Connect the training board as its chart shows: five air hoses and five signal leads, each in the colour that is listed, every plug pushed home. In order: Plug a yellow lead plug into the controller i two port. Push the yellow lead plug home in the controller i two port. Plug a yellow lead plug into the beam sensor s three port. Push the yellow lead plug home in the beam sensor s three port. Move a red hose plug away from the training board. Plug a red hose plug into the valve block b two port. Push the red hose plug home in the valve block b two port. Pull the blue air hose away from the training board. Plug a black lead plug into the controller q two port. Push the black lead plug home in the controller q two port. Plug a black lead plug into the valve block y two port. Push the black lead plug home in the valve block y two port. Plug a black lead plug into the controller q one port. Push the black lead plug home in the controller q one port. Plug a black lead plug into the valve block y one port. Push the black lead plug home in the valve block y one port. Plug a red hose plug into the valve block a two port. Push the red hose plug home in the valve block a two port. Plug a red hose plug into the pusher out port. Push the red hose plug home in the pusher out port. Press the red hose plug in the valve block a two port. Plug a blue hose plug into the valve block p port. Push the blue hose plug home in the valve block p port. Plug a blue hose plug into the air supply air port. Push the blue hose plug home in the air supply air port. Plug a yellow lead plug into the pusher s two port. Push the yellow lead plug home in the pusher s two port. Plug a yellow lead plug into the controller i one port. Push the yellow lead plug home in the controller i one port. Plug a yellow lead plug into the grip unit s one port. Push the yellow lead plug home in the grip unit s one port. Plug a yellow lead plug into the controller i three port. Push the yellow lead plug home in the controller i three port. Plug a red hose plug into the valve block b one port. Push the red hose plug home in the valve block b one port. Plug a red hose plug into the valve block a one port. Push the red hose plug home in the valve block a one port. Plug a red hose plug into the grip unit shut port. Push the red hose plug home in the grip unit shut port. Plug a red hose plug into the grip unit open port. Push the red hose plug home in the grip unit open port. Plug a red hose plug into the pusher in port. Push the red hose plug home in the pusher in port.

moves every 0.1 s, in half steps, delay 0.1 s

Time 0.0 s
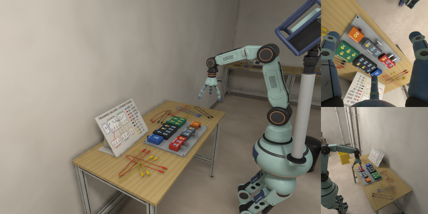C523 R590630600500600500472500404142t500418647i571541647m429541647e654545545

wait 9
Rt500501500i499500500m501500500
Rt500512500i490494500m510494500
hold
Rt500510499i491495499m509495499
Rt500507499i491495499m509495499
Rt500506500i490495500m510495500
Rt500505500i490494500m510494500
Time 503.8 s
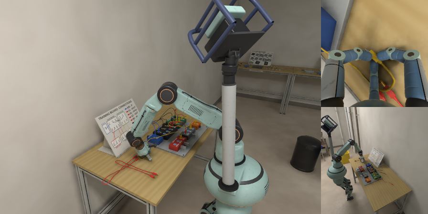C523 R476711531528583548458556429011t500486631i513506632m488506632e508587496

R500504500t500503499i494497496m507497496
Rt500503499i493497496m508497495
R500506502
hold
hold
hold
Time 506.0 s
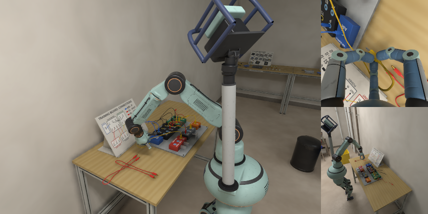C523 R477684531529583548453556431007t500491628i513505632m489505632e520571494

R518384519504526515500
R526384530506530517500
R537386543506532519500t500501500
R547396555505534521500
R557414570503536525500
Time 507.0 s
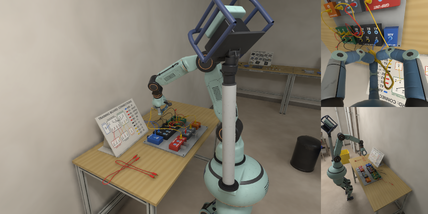C523 R503643565512592536406522476008t500491628i513505632m488505632e560546499

R567498602497524534500
R563498599497522534500
R561498601497522534500
R559500603497520534500
R554502596499518534500
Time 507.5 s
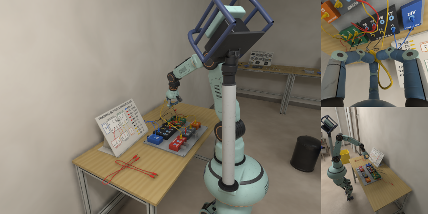C523 R520642592489594532401490496008t500491628i513505632m488505633e567545505

R552500596500518532500
R548500593498518532500
R546502595498518532500t500501501i488497492m513497491
R547510599499520534500
R545522597499520536500t500503500i488496493m512495492
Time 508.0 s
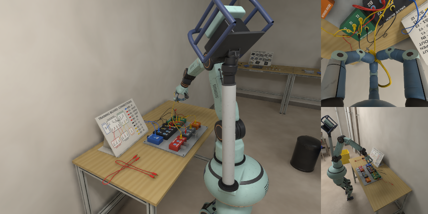C523 R533643619466588534409460514007t500491628i513505632m488505633e571551521

R542540592499520536500
R540558590499522536500
R532578579497522534500i489496493m511495493
R525594566497520534500t500502500i490496493m510496493
R518608549498520532500t500501501i491497495m509497494
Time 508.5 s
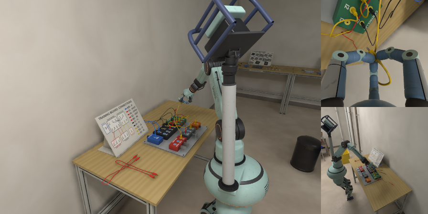C523 R542660642447575540431434531007t500492629i513505633m488505634e577565544

R514612534498518528500t500500501i492497495m508497495
R506586517500512518500i493498495m507498495
R501562506501508510500t500499501i494498496m507498496
R498566500499506508500t500499502i495499497m506499497
R498578500499506508500m505499497
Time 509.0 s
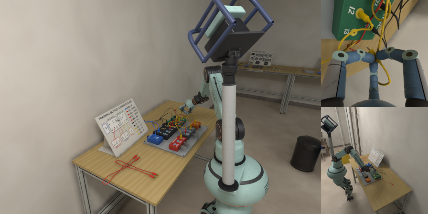C523 R544682647440566546446425538007t500491630i513505633m488505634e579580557

R498554500t500499502
R498520500t500499501i496499498
Rt500499501i496500498m504500498
R500500498t500499501
Rt500499501i497500498
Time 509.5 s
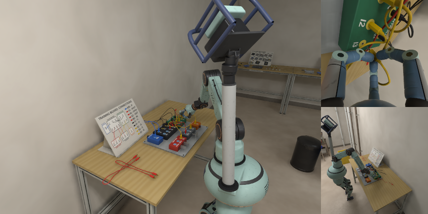C523 R544689647440565547449424539008t500490631i513506634m488505634e579584560

R500502500498500498500
R500506500499500494500
R500508500499500492500m503500498
R500508500497500490500
R498508500
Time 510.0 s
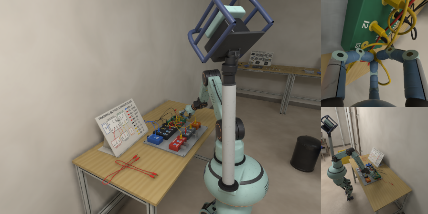C523 R544691647443568546445426540009t500489632i513506633m488505634e579584560

R498508500m504500498
R500510500i496499498
R500508500
Rm504499498
R500502498
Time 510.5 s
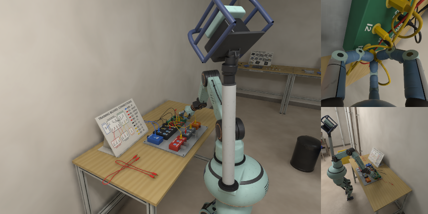C523 R544693647444569545444428541009t500489632i513506633m488505634e578585560

hold
hold
R500502500488498484500
R500502500478498471500t500502499i494498497m507498496
R500504500485500478500t500504497i490495494m510496493
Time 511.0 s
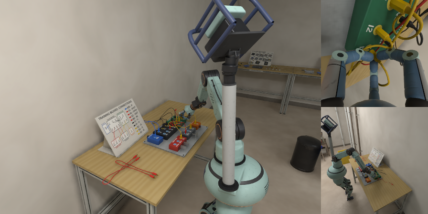C523 R544693647451578539437438545009t500489632i513506633m488505634e576585559

R500508500493502491500t500506496i487494491m514494490
R502512500
R500512500500500500500i488495492m513495491
R500510500t500501500i490495494m512496493
Ri490495494
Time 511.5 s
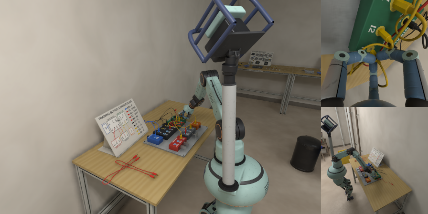C523 R545694647454581537435441548006t500494629i512506633m487504634e575585560

hold
hold
Rt500499501i491496495m510497494
Rt500494502i497499497m505500496
Rt500489503i502502499m498504498
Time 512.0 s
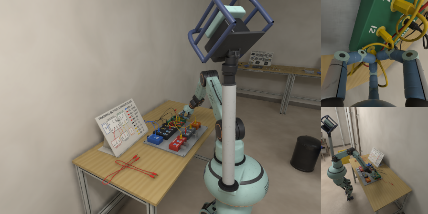C523 R545694647454581537435441548007t500492630i512506633m487504634e575585560

Rt500489503i504504500m496505499
Ri505503500m496505499
Ri505502500m496504500
Ri504500500m498502500
Rt500499500i504499500
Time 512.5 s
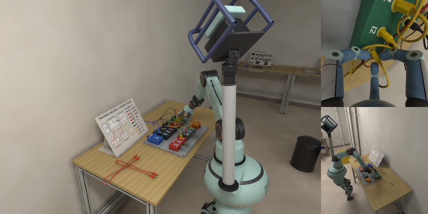C523 R545695647454581537435441548022t500481633i516511632m483510632e575586560

R498500500498500498500m500499501
R498500500495500493500m501499500
R496498501490498487500i503498501
R494500503481498475500
R492500503476500469500
